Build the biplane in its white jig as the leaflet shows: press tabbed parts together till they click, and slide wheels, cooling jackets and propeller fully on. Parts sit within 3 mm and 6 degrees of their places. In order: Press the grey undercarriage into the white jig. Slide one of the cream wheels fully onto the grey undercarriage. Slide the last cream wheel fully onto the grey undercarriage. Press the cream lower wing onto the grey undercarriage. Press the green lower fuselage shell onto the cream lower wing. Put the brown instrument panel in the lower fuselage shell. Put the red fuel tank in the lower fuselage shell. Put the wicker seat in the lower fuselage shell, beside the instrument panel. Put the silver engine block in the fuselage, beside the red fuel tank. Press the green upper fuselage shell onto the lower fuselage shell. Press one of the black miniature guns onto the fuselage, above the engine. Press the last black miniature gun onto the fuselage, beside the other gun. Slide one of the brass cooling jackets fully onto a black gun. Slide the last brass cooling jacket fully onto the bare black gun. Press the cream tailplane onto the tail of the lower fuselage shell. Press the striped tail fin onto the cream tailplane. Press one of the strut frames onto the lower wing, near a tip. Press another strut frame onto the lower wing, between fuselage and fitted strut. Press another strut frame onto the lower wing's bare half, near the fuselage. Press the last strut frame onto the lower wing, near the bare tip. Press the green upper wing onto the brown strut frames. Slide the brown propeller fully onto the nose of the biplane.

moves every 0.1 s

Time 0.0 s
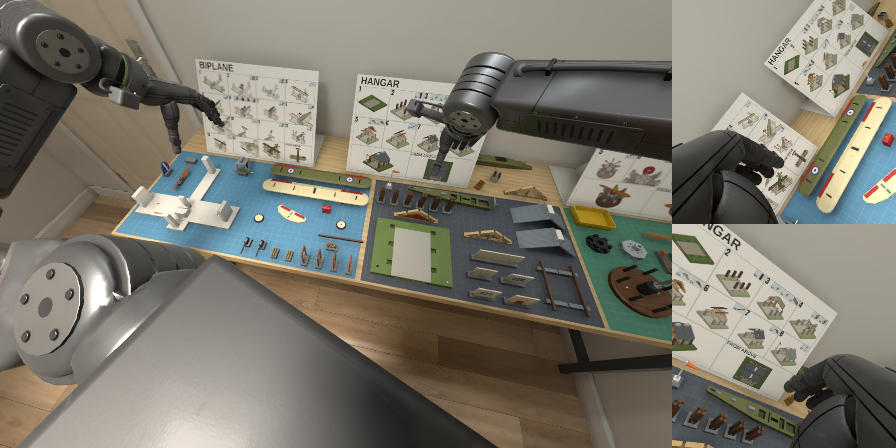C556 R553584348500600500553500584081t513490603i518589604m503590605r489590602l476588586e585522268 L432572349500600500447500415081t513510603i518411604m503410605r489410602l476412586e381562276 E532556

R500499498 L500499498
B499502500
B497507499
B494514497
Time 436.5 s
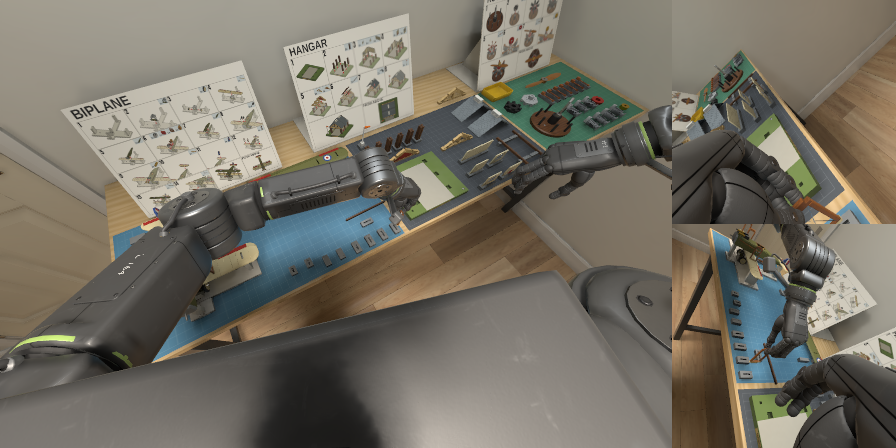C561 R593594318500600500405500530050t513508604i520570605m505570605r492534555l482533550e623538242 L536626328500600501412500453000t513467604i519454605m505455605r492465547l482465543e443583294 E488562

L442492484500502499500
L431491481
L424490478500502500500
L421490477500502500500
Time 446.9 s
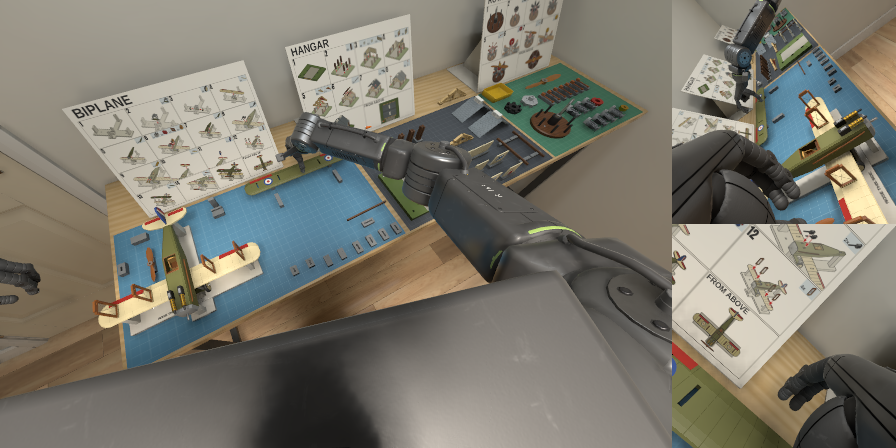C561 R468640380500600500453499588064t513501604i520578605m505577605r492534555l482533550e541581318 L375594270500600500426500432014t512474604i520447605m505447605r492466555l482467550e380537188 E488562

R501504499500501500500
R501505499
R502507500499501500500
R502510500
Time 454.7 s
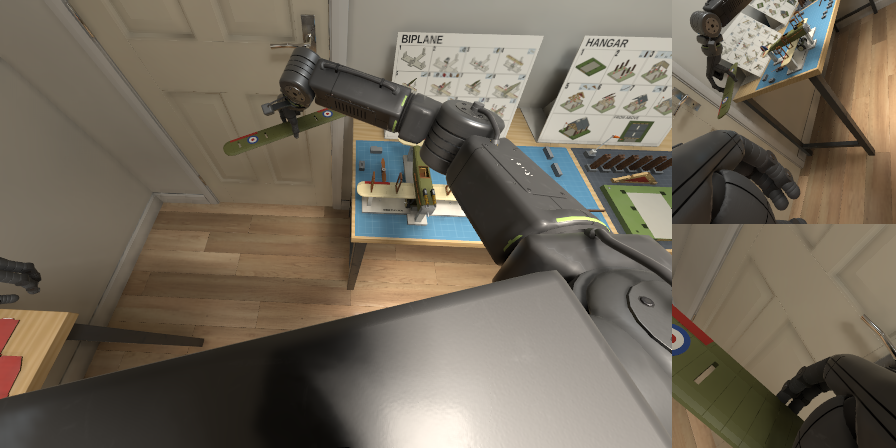C561 R469609380500600499454501589049t513510605i520571606m505571605r492535547l482535543e546567323 L376594270500600500426500432014t512474604i520447605m505447605r492466555l482467550e380537188 E488562

hold
hold
hold
hold
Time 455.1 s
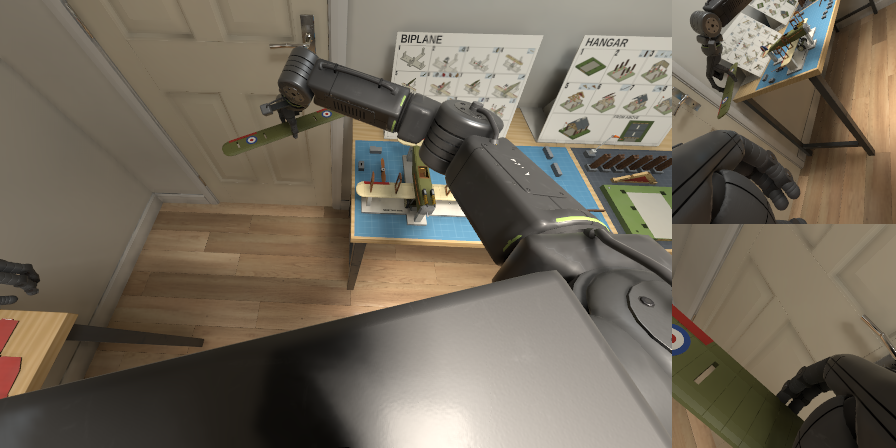C561 R468609380500600500454500589049t513510605i520571606m505571605r492535547l482535543e546567323 L375594270500600500426500432014t512474604i520447605m505447605r492466555l482467550e380537188 E488562

hold
R507499497500501500500
R513499494500502500500
R526499490500504500500
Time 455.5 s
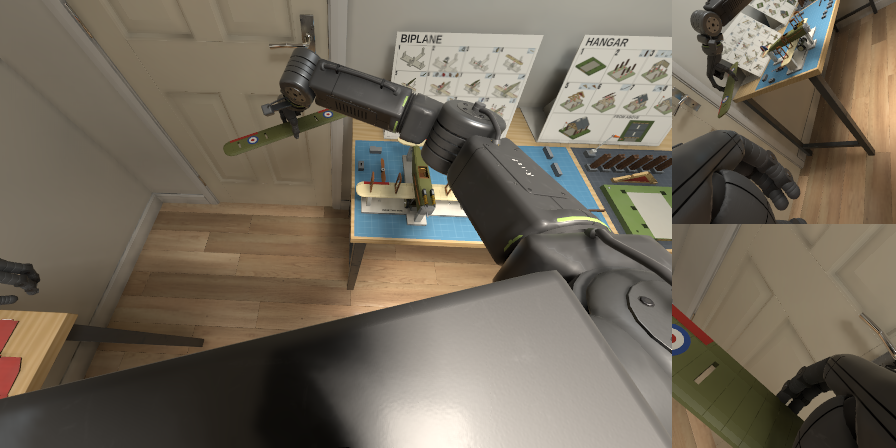C561 R469609380500600500455500589049t513510605i520571606m505571605r492535547l482535543e548567323 L375594270500600500426500432014t512474604i520447605m505447605r492466555l482467550e380537187 E488562

R537500487500506500500
R548500484500508500500
R553500482500509500500
R555500481500509500500
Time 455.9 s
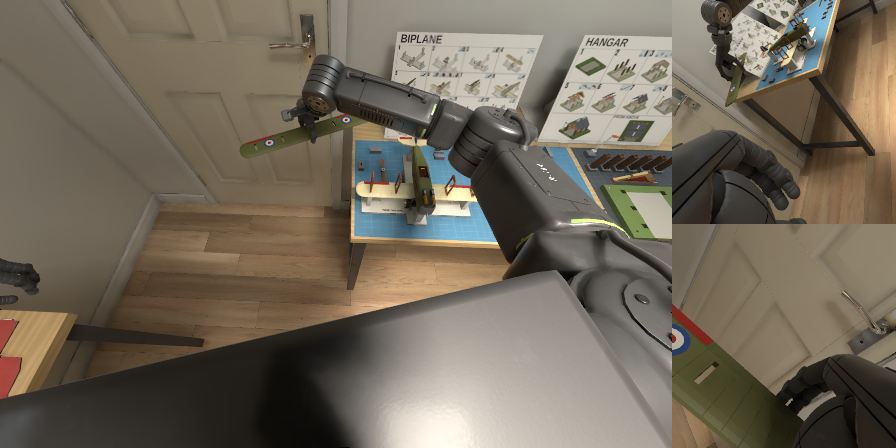C561 R482609375500600500462500592049t513510605i520571606m505571605r492535547l482535543e561569322 L375594270500600500426500432014t512474604i520447605m505447605r492466555l482467550e380537187 E488562

R556500480500509500500e552494488
R556500480499509500500e551487487
R557500480499509500500e550487484
R557501480499509500500e547491481
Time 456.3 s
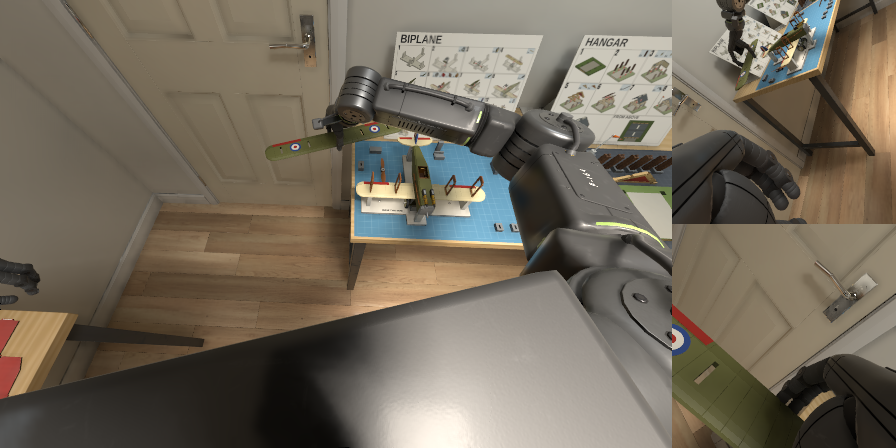C561 R500609370499600501471499596049t513510605i520571606m505571605r492535547l482535543e578567318 L375594270500600500426500432014t512474604i520447605m505447605r492466555l482467550e380537188 E488562

R557501480499509500500e546492478
R557501480499510500500e544494475
R557500480499510500500e543494472
R557500481499510500500e542491470
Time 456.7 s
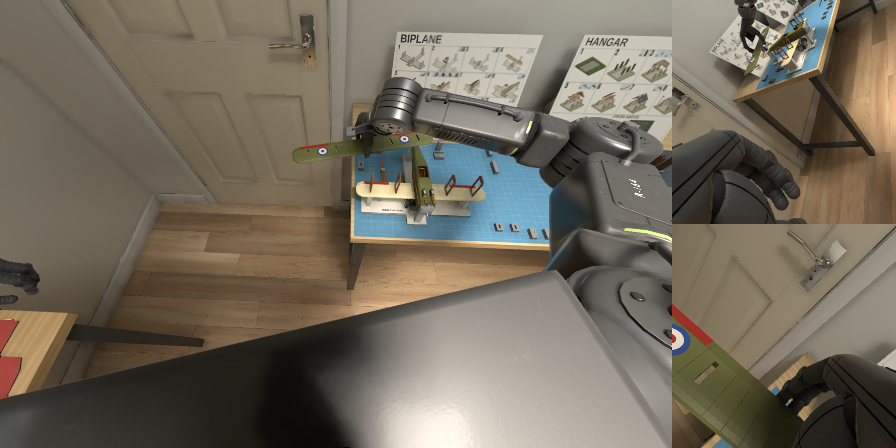C561 R515609364499600501480499598049t513510605i520571606m505571605r492535547l482535543e592565310 L375594270500600500426500432014t512474604i520447605m505447605r492466555l482467550e380537188 E488562

R557500481499509500500
R556500481500509500500
R556501480500509500500
R556501480500509499500
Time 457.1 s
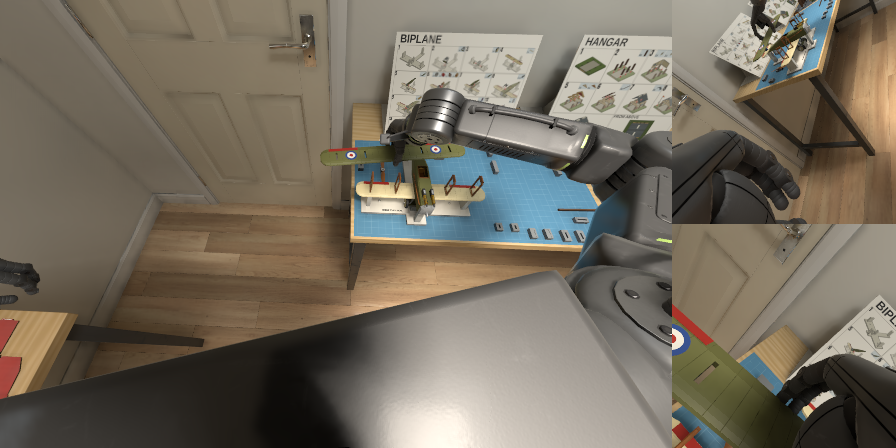C561 R535610358499600501491499600049t513510605i520571606m505571605r492535547l482535543e605561299 L375594270500600500426500432014t512474604i520447605m505447605r492466555l482467550e380537188 E488562

R556501481499509499500
R551502482499509500500
R545504484499508500500
R531510489
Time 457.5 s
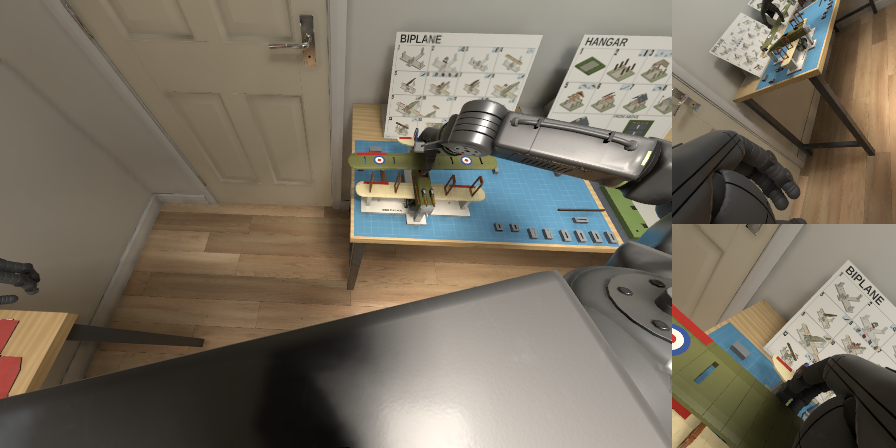C561 R550610353499600501500499600049t513510605i520571606m505571605r492535547l482535543e615556287 L375594270500600500426500432014t512474604i520447605m505447605r492466555l482467550e380537188 E488562

R519514493500503500500
R509512497
R504507498
hold
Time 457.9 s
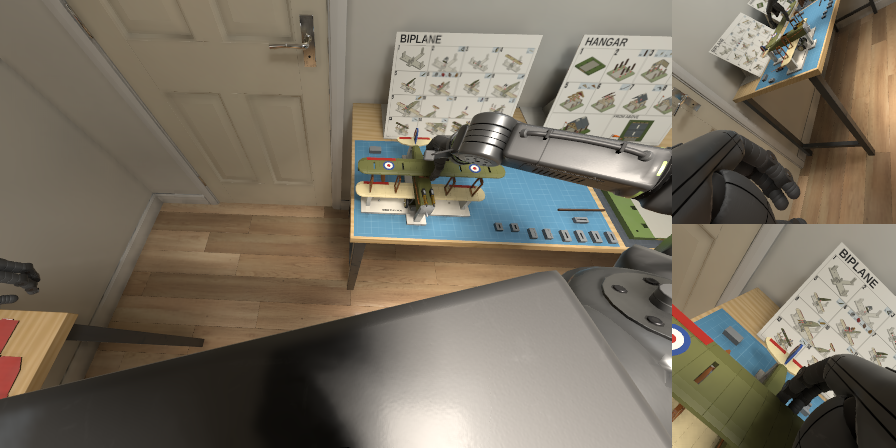C561 R556614351499600500504500600049t513510605i520571606m505571605r492535547l482535543e617556283 L375594270500600500426500432014t512474604i520447605m505447605r492466555l482467550e379537188 E488562

hold
hold
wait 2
R499500499
hold
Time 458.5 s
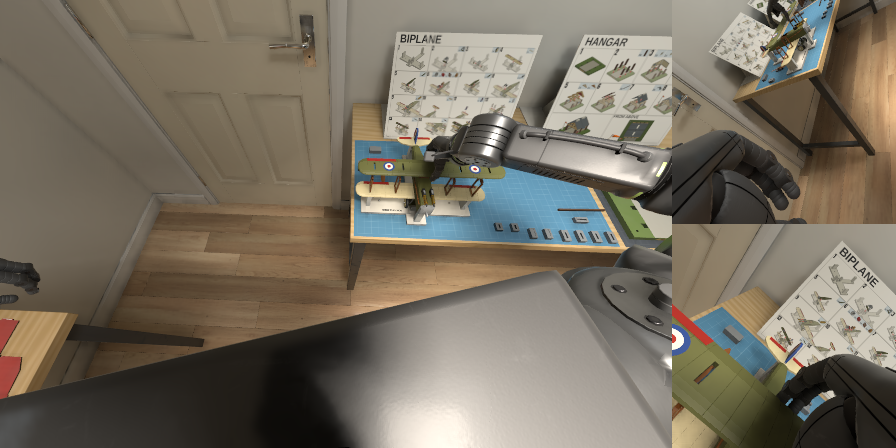C561 R556614351499600500504500600049t513510605i520571606m505571605r492535547l482535543e617556283 L375594270500600500426500432014t512474604i520447605m505447605r492466555l482467550e379537188 E488562

hold
R500499499
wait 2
R501503499
R501507499500501499500
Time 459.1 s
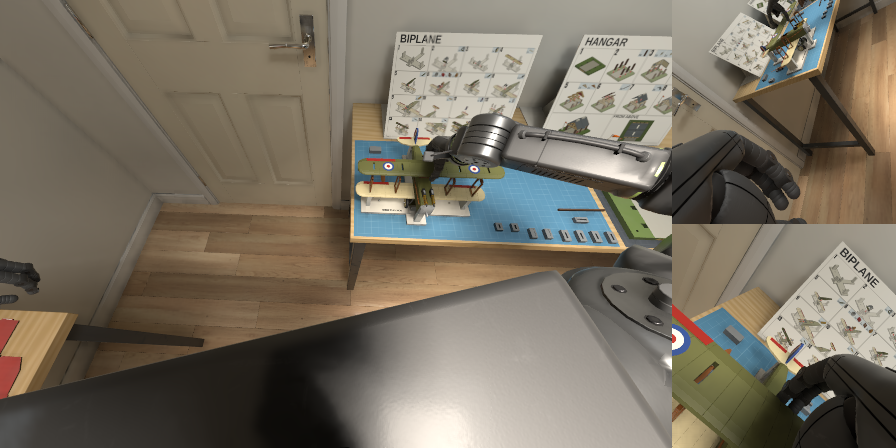C561 R556614351499600500504500600049t513510605i520571606m505571605r492535547l482535543e617556284 L375594270500600500426500432014t512474604i520447605m505447605r492466555l482467550e380537188 E488562

R501511499
R501512499
R501512499
R501511499
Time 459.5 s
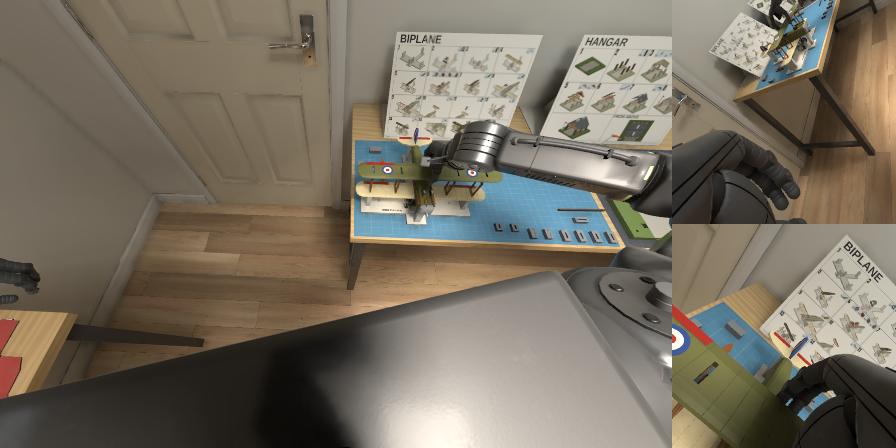C561 R556618351500600500505500600049t513510605i520571606m505571605r492535547l482535543e616557284 L375594270500600500426500432014t512474604i520447605m505447605r492466555l482467550e380537188 E488562

R501508499
hold
hold
R501500499500501500500
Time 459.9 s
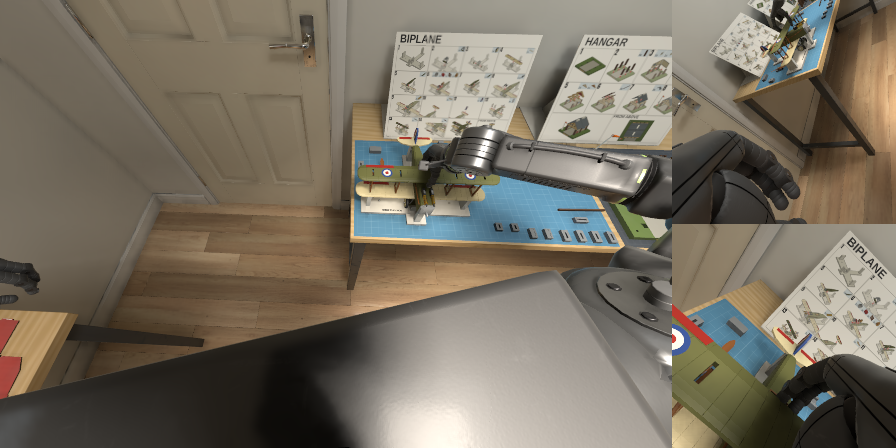C561 R556621351500600500505500600049t513510605i520571606m505571605r492535547l482535543e616558284 L375594270500600500426500432014t512474604i520447605m505447605r492466555l482467550e380537188 E488562

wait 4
R500500499
hold
hold
R500501499
R500502499
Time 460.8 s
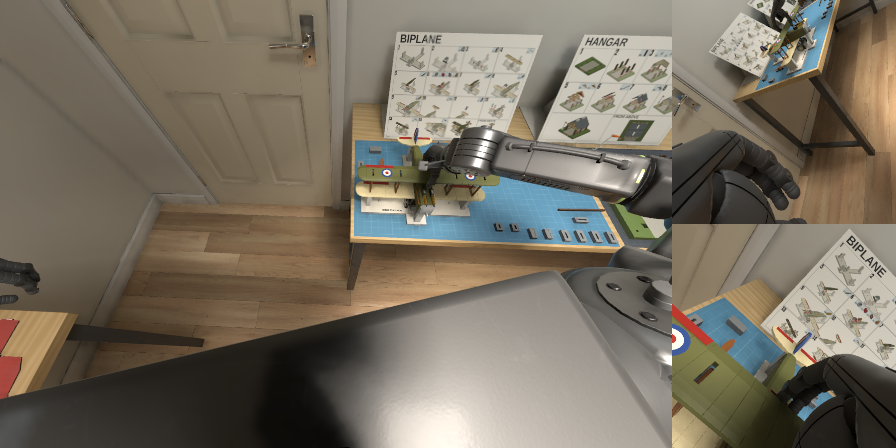C561 R556621351500600500506500600049t513510605i520571606m505571605r492535547l482535543e616558285 L375594270500600500426500432014t512474604i520447605m505447605r492466555l482467550e380537188 E488562

R501503499
R501504499
hold
hold
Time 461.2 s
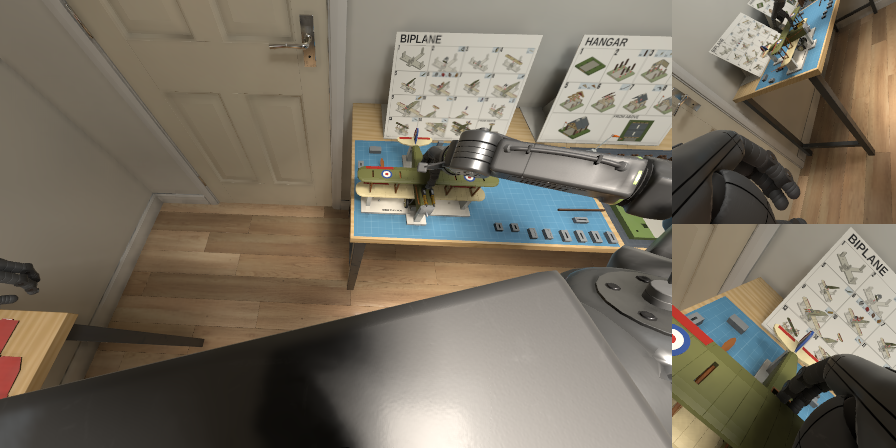C561 R556622351500600500505500600049t513510605i520571606m505571605r492535547l482535543e616559285 L375594270500600500426500432014t512474604i520447605m505447605r492466555l482467550e380537188 E488562

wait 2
R500501500
R500501500500500501500
hold
R501501499
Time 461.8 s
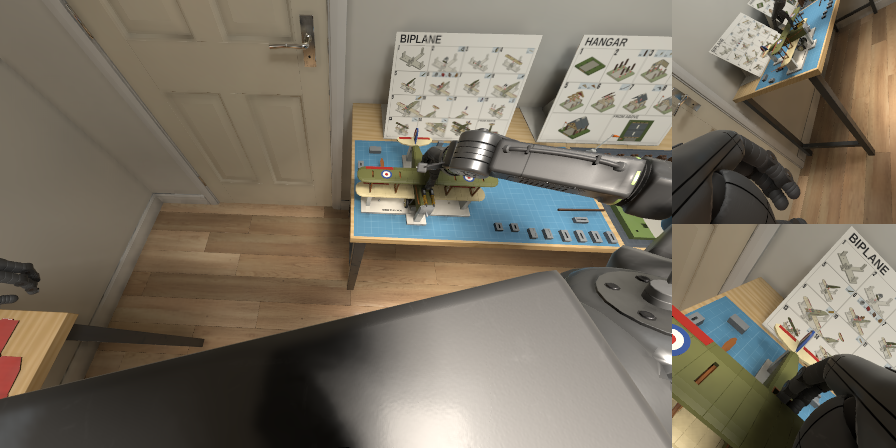C561 R556622351499600500506500600049t513510605i520571606m505571605r492535547l482535543e616559285 L375594270500600500426500432014t512474604i520447605m505447605r492466555l482467550e379537188 E488562

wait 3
Rt500506500i499497500m500497500
Rt500499500i500499500m500499500
Ri500501500m500501500
Rt500498500i500502500m500502500
Rt500498500i500503500m500503500
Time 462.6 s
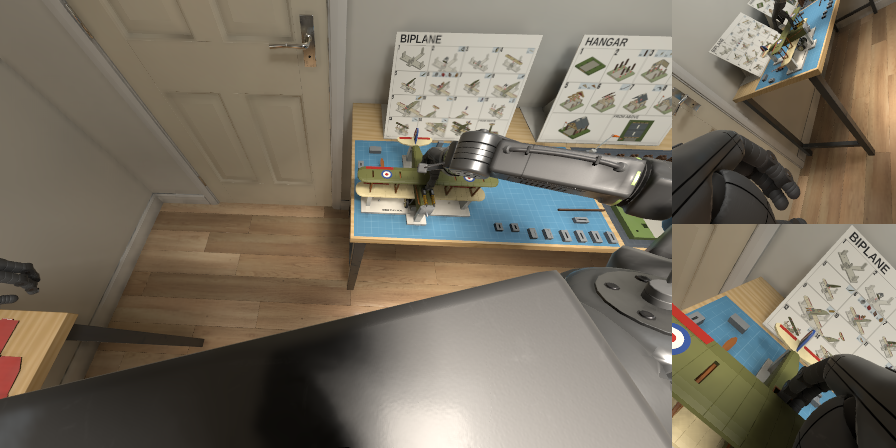C561 R557623351499600500506500600052t512508605i520572606m505572605r492535547l482535543e616559285 L375594270500600500426500432014t512474604i520447605m505447605r492466555l482467550e380537188 E488562

Rt500497500i500503500m500503500
Rt500492500i500507500m500507500r500500502l500500502
Ri500505500r500499503l500499503
Rr500498504l500498505
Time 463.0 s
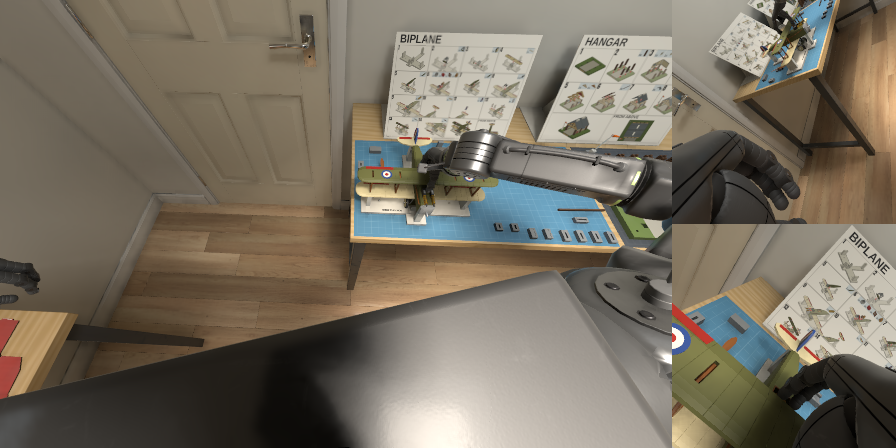C561 R557623351499600500506500600065t512501605i520578606m505578605r492535549l482534545e616559285 L375594270500600500426500432014t512474604i520447605m505447605r492466555l482467550e380537188 E488562

Ri500501500r500499505
R500496499l500500502
R500489499r500501503l501500501
R500483499r500500502l501500501
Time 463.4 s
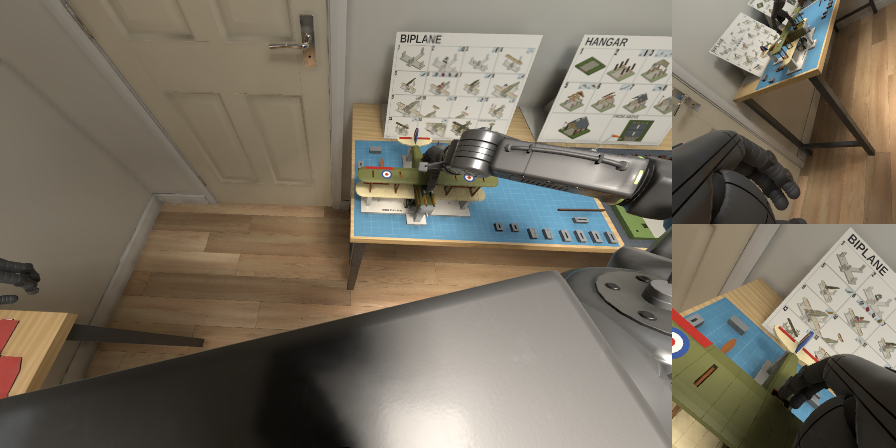C561 R556622351499600500505500600068t512499605i520579606m505580605r492534554l482533548e616558285 L375594270500600500426500432014t512474604i520447605m505447605r492466555l482467550e380537188 E488562

R501480498499499500500
R500483489494499500500l500500501
R499488475487500500500l500500501
R499495469483500500500
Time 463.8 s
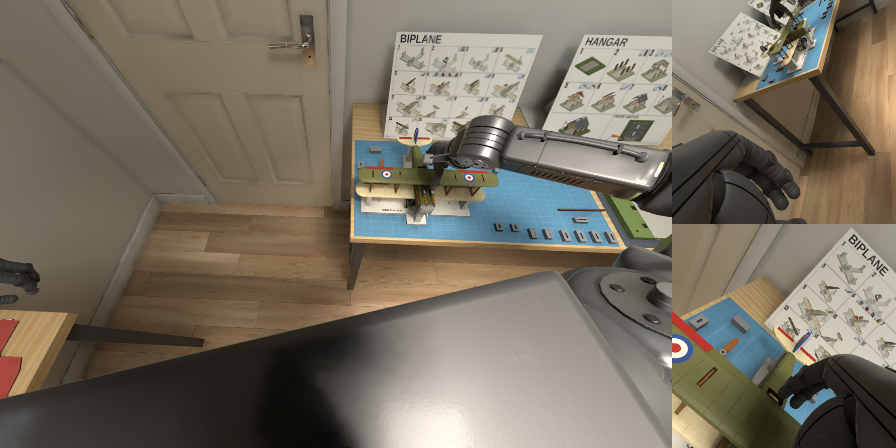C561 R556616346499600492505508600068t512499605i520579606m505580605r492534555l482533550e617556283 L375594270500600500426500432014t512474604i520447605m505447605r492466555l482467550e380537188 E488562

R499501473486500500500
R500504484491500500500
R500505492
R500505496
